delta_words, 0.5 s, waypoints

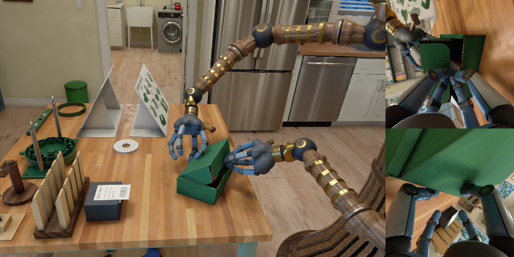R 6 647 962, -8 62 -78, -43 -73 -54, 75, tips 0 -48 178, 47 0 179, 0 47 179, -47 0 179. L 179 636 916, -81 47 36, 59 62 51, 0, tips 0 9 180, 9 0 180, -1 -9 180, -10 0 180. Base. Camera 748, 2 48 88, 100 -5 0

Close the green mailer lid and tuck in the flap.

R right 1 down 1 near 1 tipaway 0 open 3t500497502i500499500m500499500r501500500 L right 37 up 33 near 16 tipnear 1 ccw 1 tipright 2 open 34t500527499i526499499m498474500r475501499
